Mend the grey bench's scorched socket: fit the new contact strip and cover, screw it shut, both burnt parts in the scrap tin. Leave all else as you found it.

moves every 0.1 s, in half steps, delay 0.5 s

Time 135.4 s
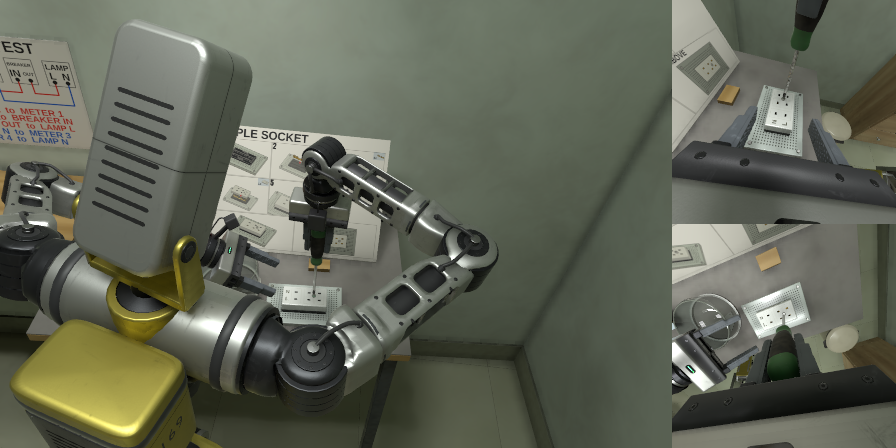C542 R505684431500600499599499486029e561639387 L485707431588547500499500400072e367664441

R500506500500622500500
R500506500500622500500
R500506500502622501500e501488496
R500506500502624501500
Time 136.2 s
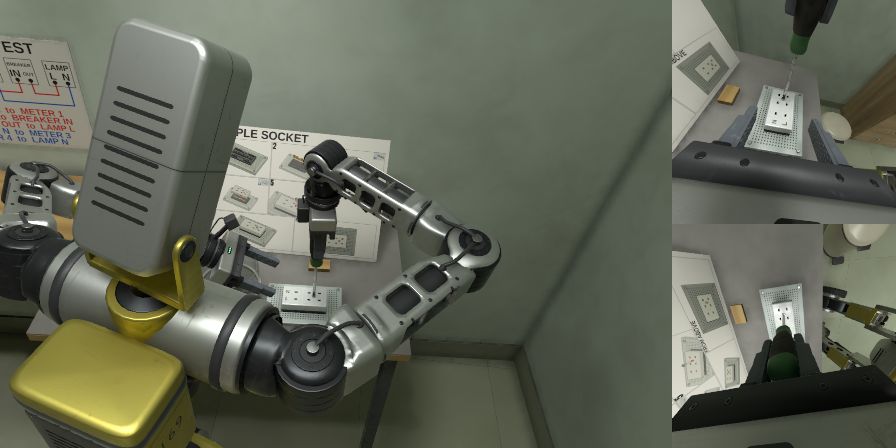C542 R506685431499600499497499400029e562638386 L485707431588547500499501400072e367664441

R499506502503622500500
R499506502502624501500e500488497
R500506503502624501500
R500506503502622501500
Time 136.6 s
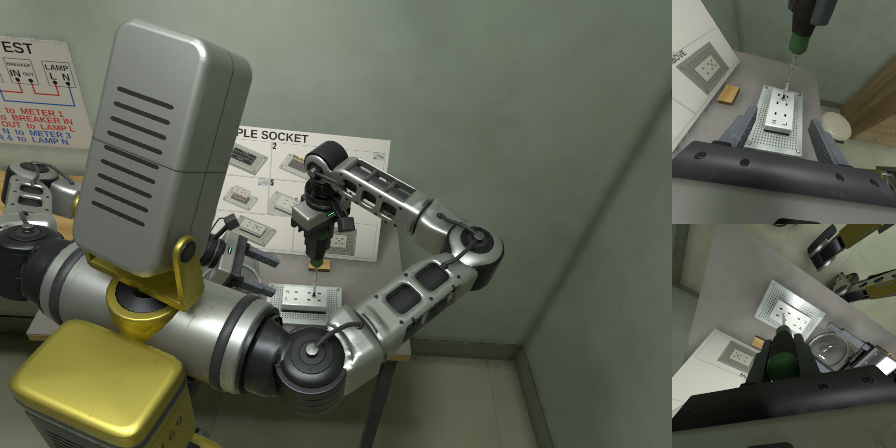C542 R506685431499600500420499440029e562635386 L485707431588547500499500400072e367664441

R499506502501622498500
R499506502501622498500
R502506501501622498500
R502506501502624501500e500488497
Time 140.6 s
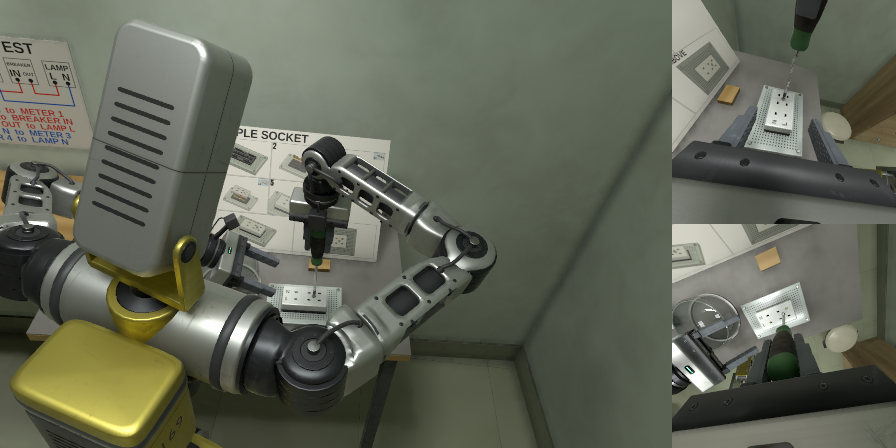C542 R505684431501600498599499486029e561640388 L485707431588547500499500400072e367664441

R500506500502622501500e501492496
R500506500502622501500
R500506500502624501500
R499506502502624501500
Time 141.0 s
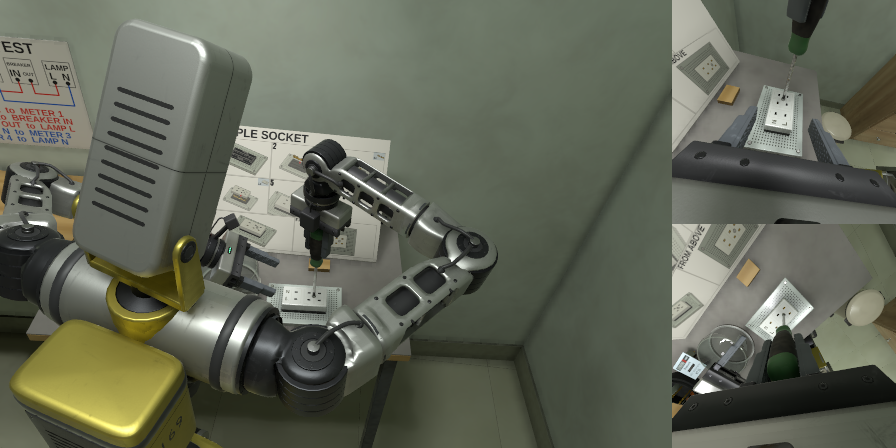C542 R505685431500600498576499435029e561640387 L485707431588547500499501400072e367664441

R499506502502622501500
R499506502502622501500
R499506502502622501500
R499506502502624501500e504490495
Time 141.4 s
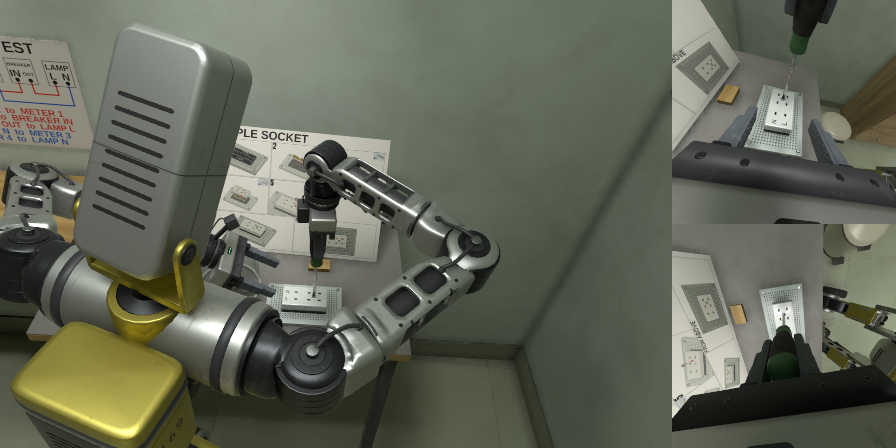C542 R506685431499600499497499400029e561638386 L485708431588547500499500400072e367664441

R499506502503624500500
R499506502503622500500
R499506502502622501500
R499506502502624501500
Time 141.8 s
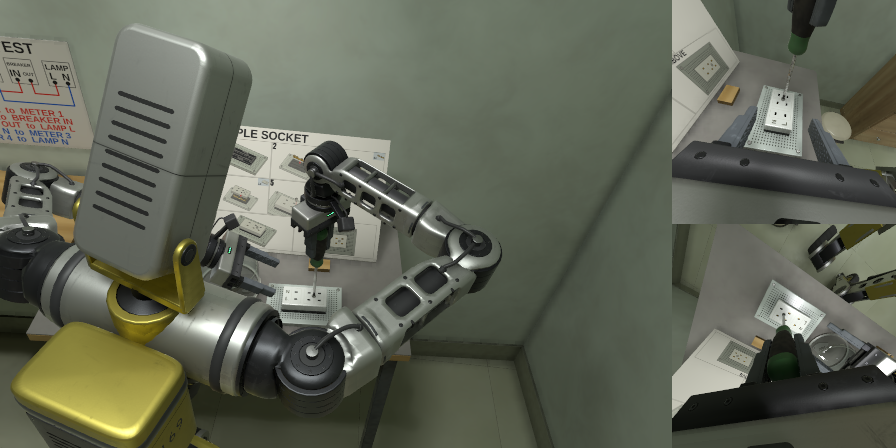C542 R506685431499600500420499440029e562637386 L485707431588547500499501400072e367664441

R499506502502624501500e497488500
R499506502502622501500
R500506503502622501500
R500506503500622500500
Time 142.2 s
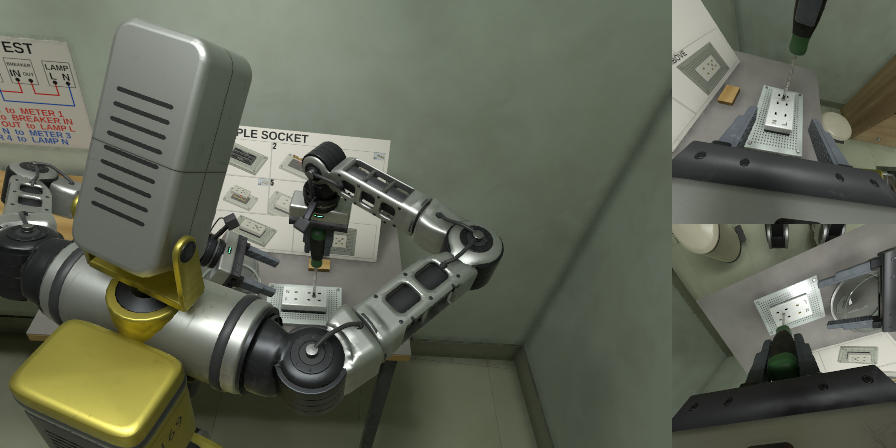C542 R505685431500600501403500525029e562635386 L485707431588547500499501400072e367664441

R499504502500614500500
R500498500503574500500
R500492500503520500500
R502490501502456501500
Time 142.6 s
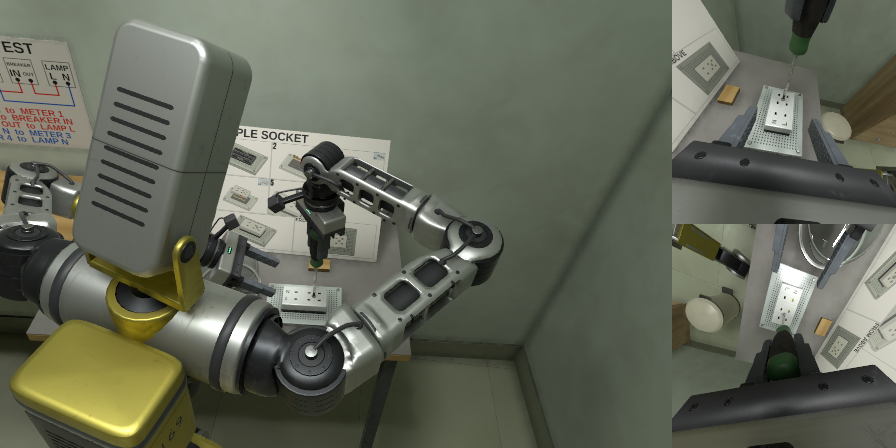C542 R505685431501600501459500591029e561633386 L485707431588547500499501400072e367664441

R499492502500406500500
R500496500500384500500
R500498500500380500500e501502498
R500498500500380500500
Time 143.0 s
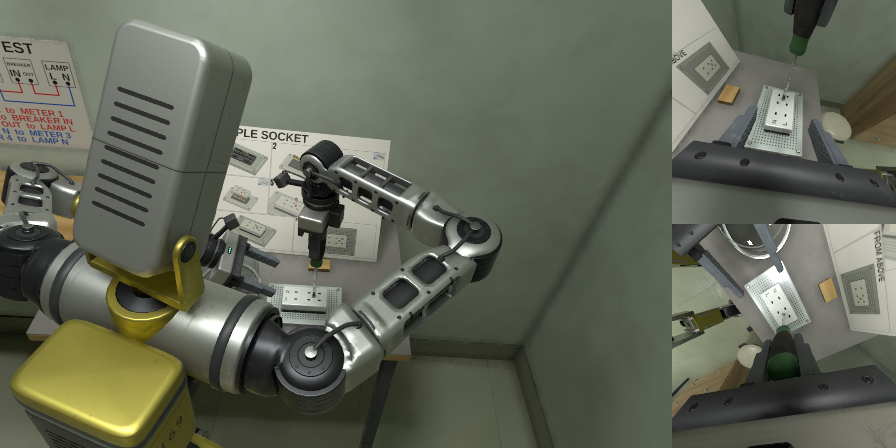C542 R505685431502600500532500595029e561632386 L485707431588547500499500400072e367664441

R500498500500378500500
R500500500500378500500
R500502500500378500500
R500500500500378500500
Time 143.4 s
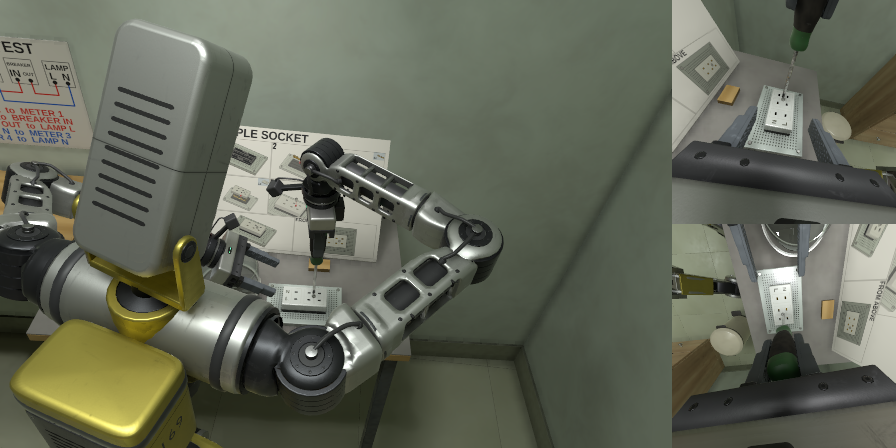C542 R505683431501600501478499597029e561633386 L485707431588547500499500400072e367664441

R500500500500378500500
R500500500500380500500
R500500500500380500500e499500502
R500500500500378500500
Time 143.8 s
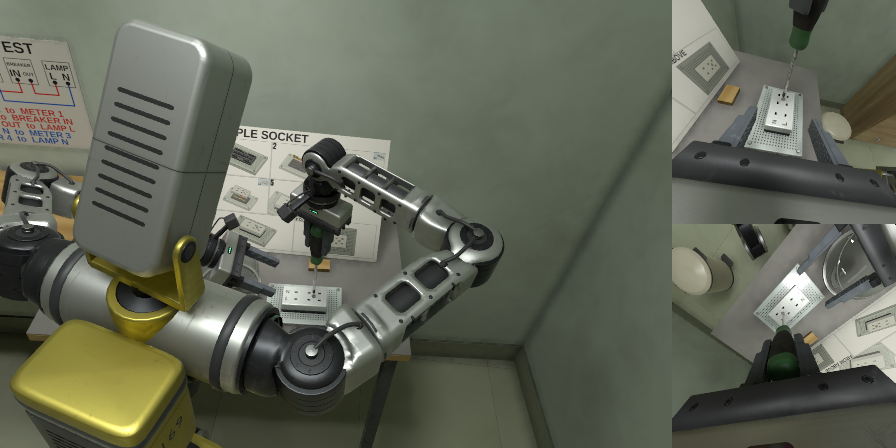C542 R505683431500600501410499544029e562634386 L485707431588547500499500400072e367664441

R500500500502378501500
R500500500500378500500
R500500500500378500500
R500500500500378500500
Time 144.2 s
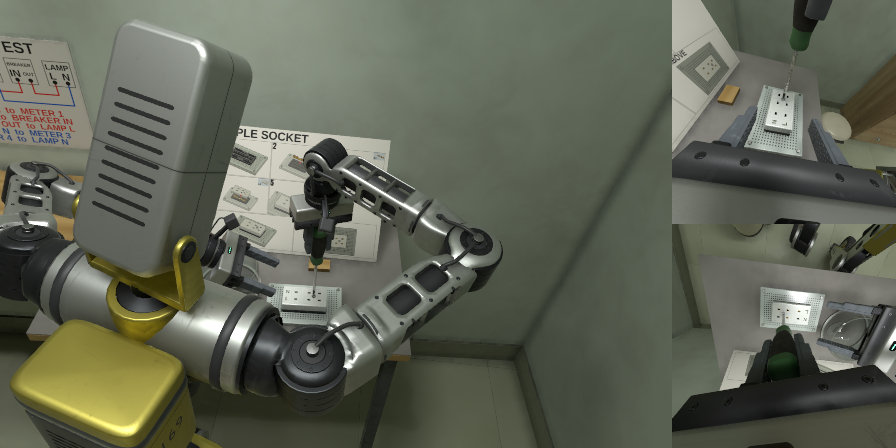C542 R505683431499600501409499458029e562637386 L485707431588547500499500400072e367664441

R500500500500378500500
R500500500500378500500
R500498500500378500500
R500500500498378499500e496498505
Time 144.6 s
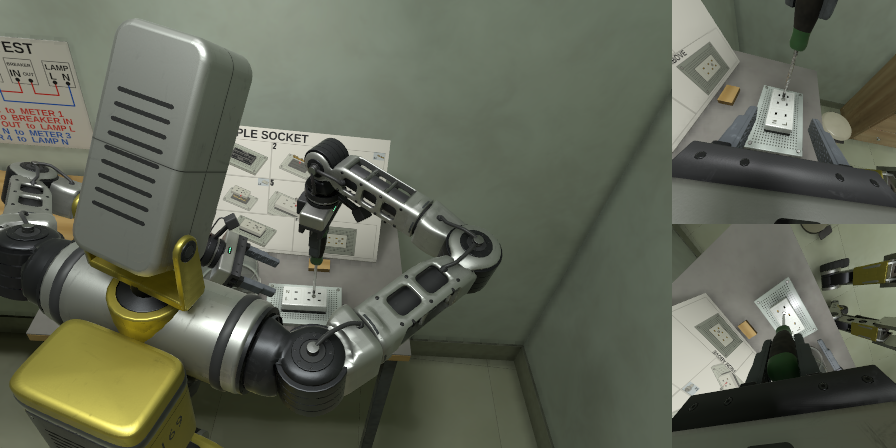C542 R505683431499600500476500403029e562638386 L485707431588547500499500400072e367664441

R500500500500386500500
R500500500500428500500
hold
R500500500500496500500
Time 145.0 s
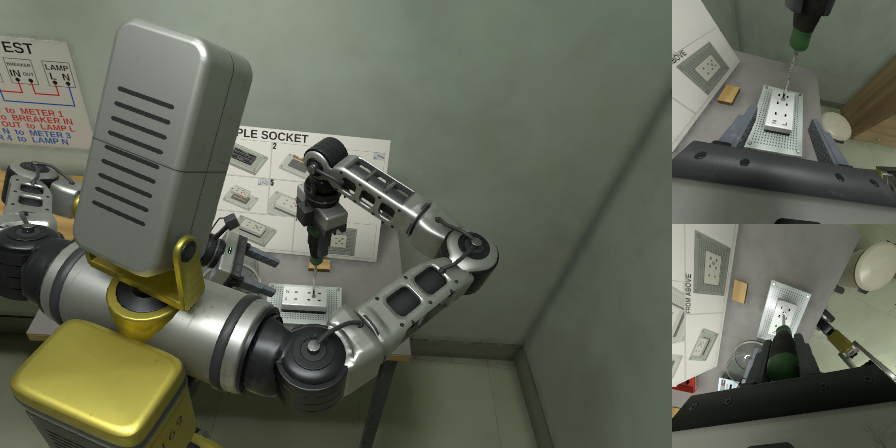C542 R505683431499600499561500421029e561640387 L485707431588547500499500400072e367664441

hold
hold
R498508499
R498514499500508500500
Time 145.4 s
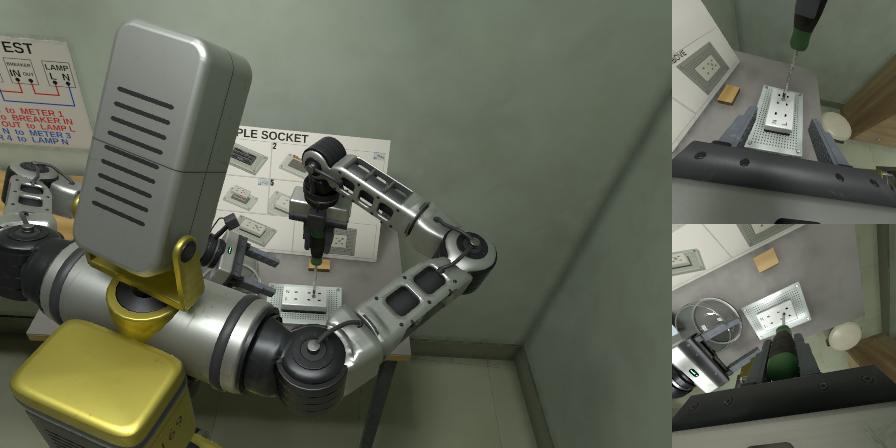C542 R505683431500600499599499484029e561640387 L485707431588547500499500400072e367664441

R498512499500550500500
R500506500500594500500
R500506500500616500500
R500506500500622500500
R500506500500624500500
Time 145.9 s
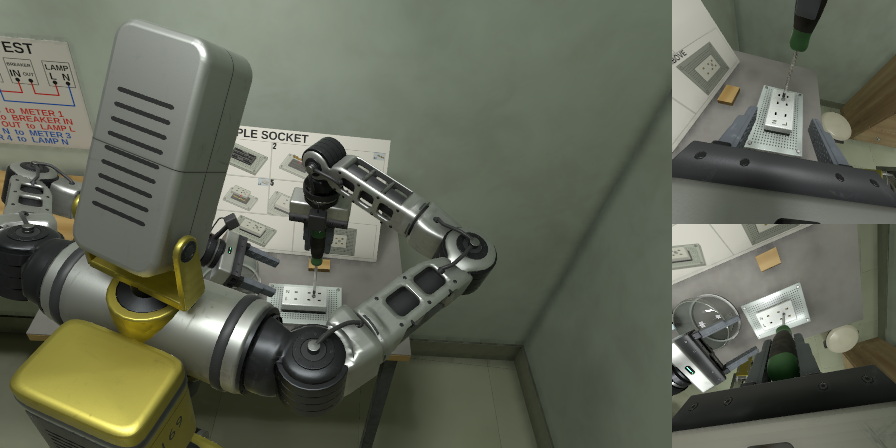C542 R505684431500600499599500486029e561641387 L485707431588547500499500400072e367664441

R500506500502622501500e507494492
R500506500502622501500
R500506500502622501500
R499506502502624501500
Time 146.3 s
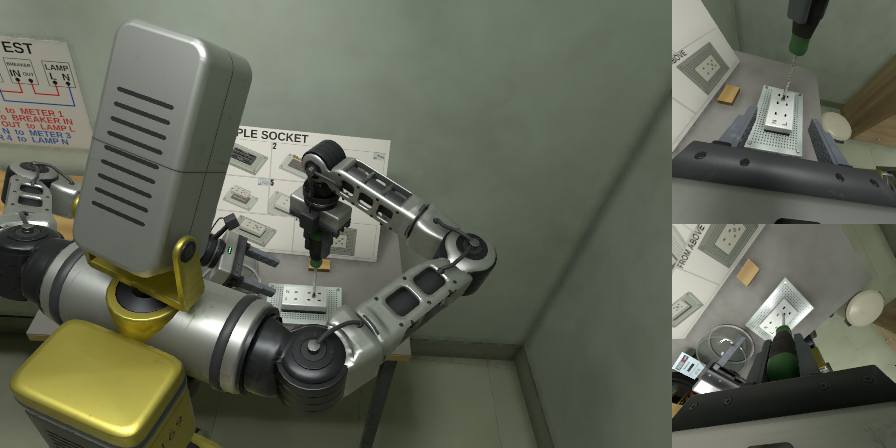C542 R505685431500600498576499435029e561641387 L485707431588547500499501400072e367664441

R499506502502624501500
R499506502502622501500e500490497
R499506502502622501500
R499506502502622501500
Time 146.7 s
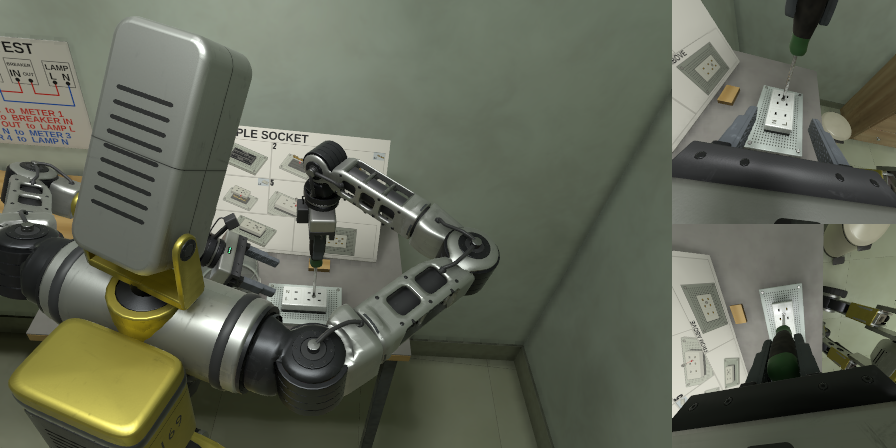C542 R505685431499600499497499400029e561640387 L485707431588547500499501400072e367663441

R500506500502622501500
R500506500502622501500
R499504502502624501500
R499506502502624501500
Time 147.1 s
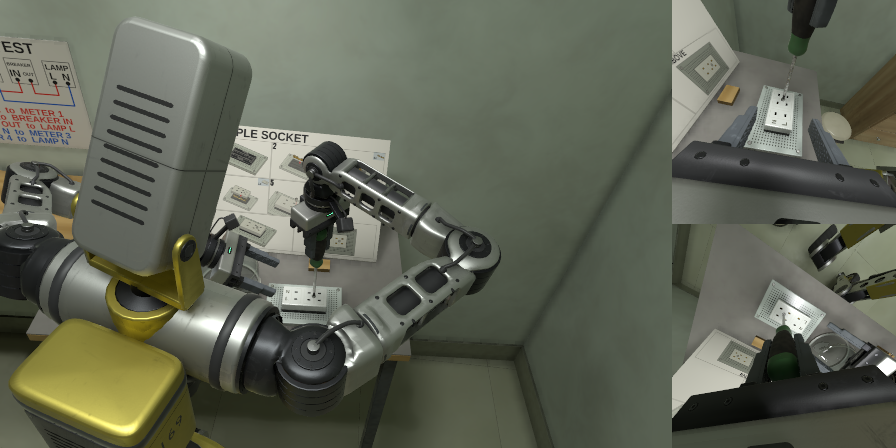C542 R505685431500600500420500440029e562638386 L485707431588547500499501400072e367664441

R499506502502622501500
R499506502502622501500e501490498
R499504502502624501500
R499506502502624501500
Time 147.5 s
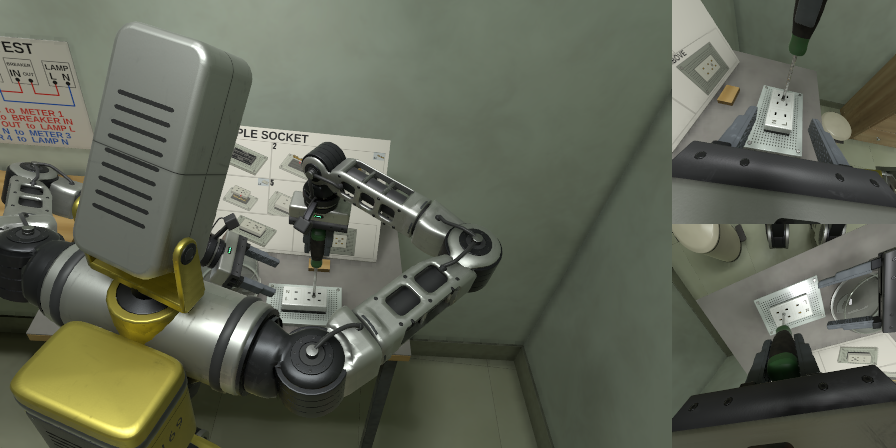C542 R505685431500600501403500525029e562637386 L485707431588547500499500400072e367664441

R499504502502614501500
R500498503500572500500
R500492503500520500500
R500490500502456501500
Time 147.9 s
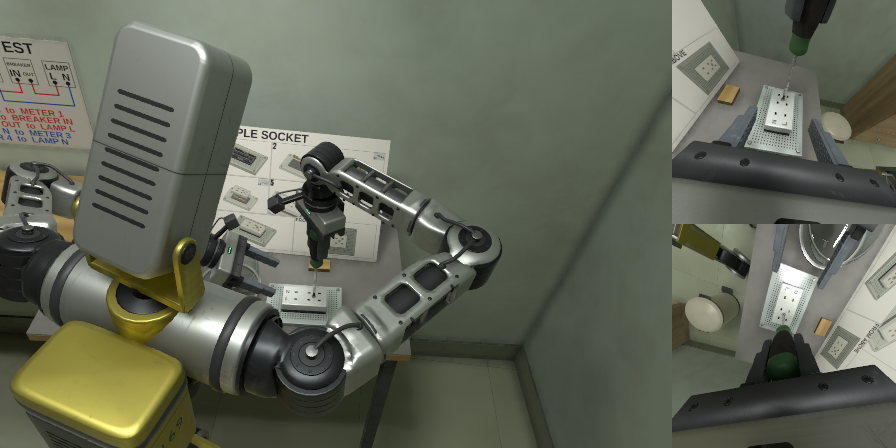C542 R505685431501600501449500586029e561635386 L485707431588547500499500400072e367664441

R500490500502406501500
R500496500500384500500
R500498500500380500500e501502498
R500500500500378500500
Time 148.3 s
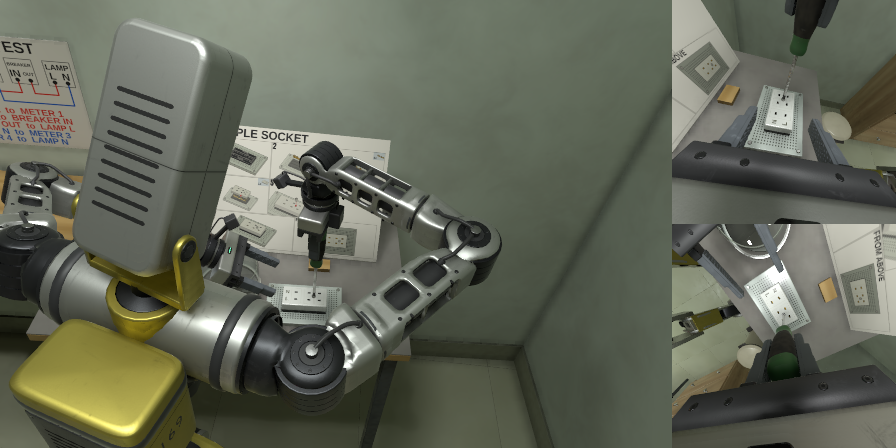C542 R505685431502600500529499596029e561634387 L485707431588547500499501400072e367664441

R500500500500378500500
R500500500500378500500
R500500500500378500500
R500500500500380500500
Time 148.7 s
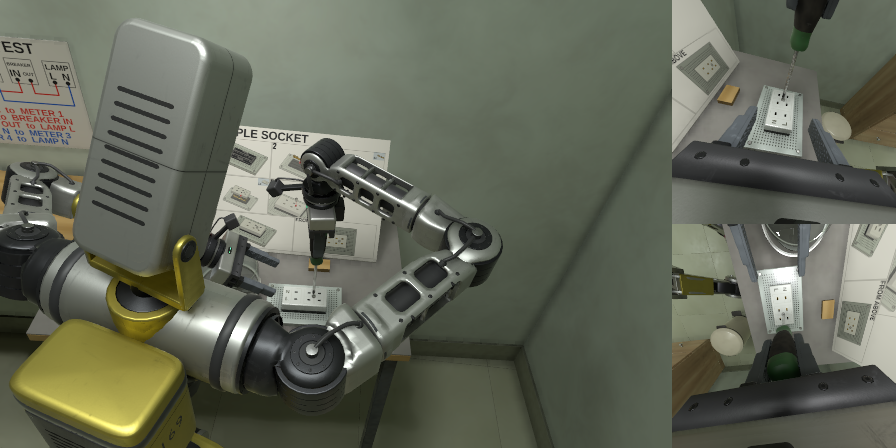C542 R505683431501600501478499598029e561635386 L485707431588547500499500400072e367663441

R500500500500380500500
R500500500500378500500
R500500500502378501500e501504498
R500500500500378500500
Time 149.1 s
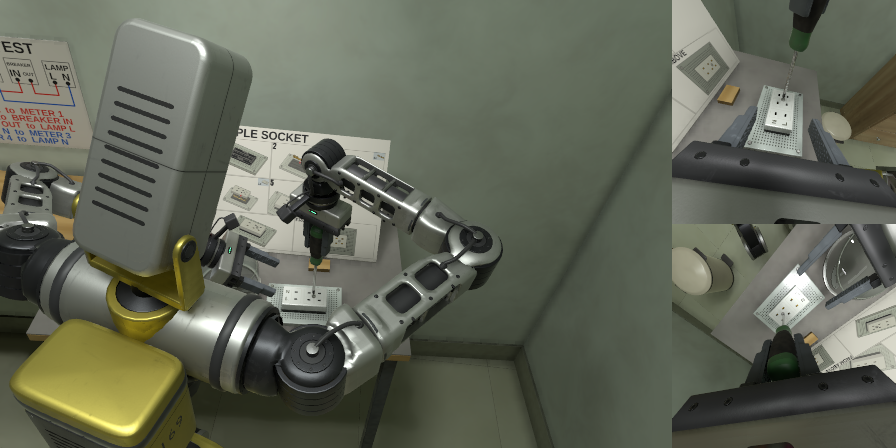C542 R505684431500600501410499544029e562636386 L485707431588547500499500400072e367663441

R500500500500378500500
R500500500500378500500
R500500500500378500500
R500498500500378500500
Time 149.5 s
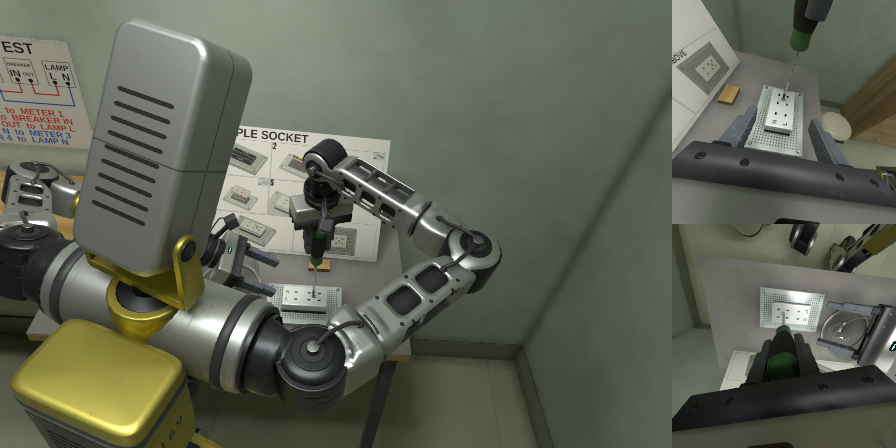C542 R505683431499600501409499458029e562638386 L485707431588547500499500400072e367663441

R500500500500378500500
R500500500500378500500e497500503
R500500500500378500500
R500498500500380500500
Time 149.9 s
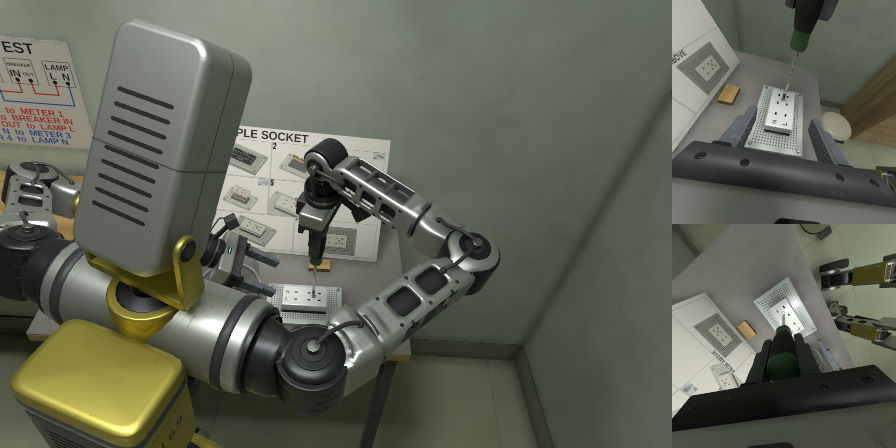C542 R505684431498600500477499403029e562640386 L485707431588547500499500400072e367664441

R500500500500388500500
R500500500500428500500
R500500500500472500500
hold
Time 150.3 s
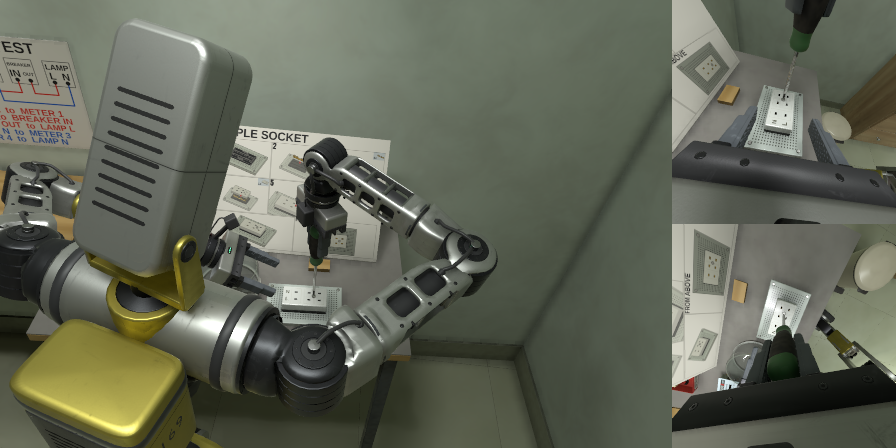C542 R505684431499600499552500415029e561641387 L485707431588547500499500400072e367663441

hold
R500510500
R500518500
R501514498
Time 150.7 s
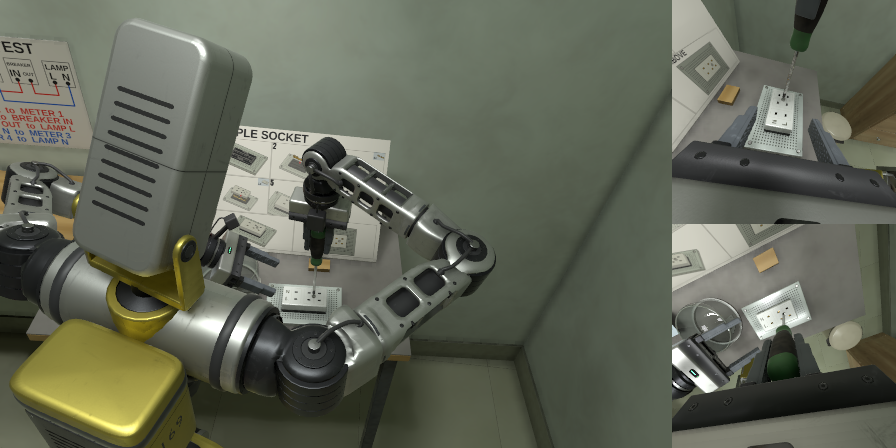C542 R505684431500600499599500484029e561642388 L485707431588547500499500400072e367663441

hold
hold
R500510500500548500500
R500510500500598500500
